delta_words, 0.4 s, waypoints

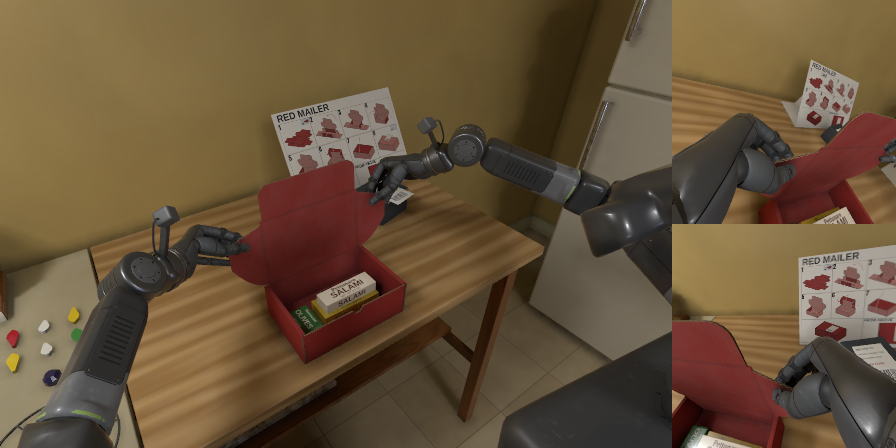R 70 460 758, -61 71 -35, -48 1 88, 0, tips 15 39 124, 20 52 125, 4 51 125, -13 50 122, -28 49 110. L -184 462 600, 78 44 45, 50 -1 -87, 0, tips 15 -39 124, 21 -53 125, 4 -53 124, -12 -51 122, -28 -51 109. Base. Camera 1496, -1 57 82, 100 2 0

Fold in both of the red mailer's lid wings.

R right 7 down 1 near 17 tipaway 1 cw 12 tipleft 1t502516494i500491496m500497498r501497499l500500500 L right 13 down 1 near 15 tipaway 1 ccw 14 tipleft 1t501485494i499509497m500503499r501504498l501501500 B500500500
